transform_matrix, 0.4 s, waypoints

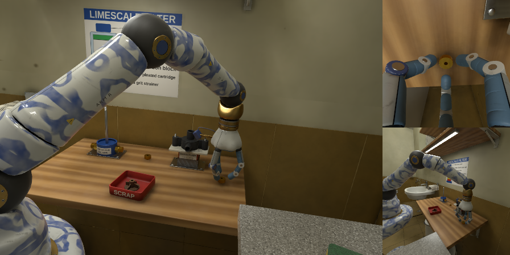R 408 -435 32, -1 1 -100, 69 -73 -1, 35, tips 0 -25 147, 22 13 146, -22 12 146. Base. Camera -298 -274 414, 95 -7 -32, -5 -100 7
matrix: 0.726 0.688 -0.013 0.408 0.688 -0.726 0.006 -0.435 -0.005 -0.013 -1.000 0.032; gripper: 0.035; thumb: 0.000 -0.025 0.147; index: 0.022 0.013 0.146; middle: -0.022 0.012 0.146
base: 0.000 0.000 0.000

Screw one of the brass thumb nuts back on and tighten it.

matrix: 0.518 0.855 -0.014 0.408 0.855 -0.518 0.003 -0.436 -0.005 -0.014 -1.000 0.016; middle: -0.022 0.012 0.147
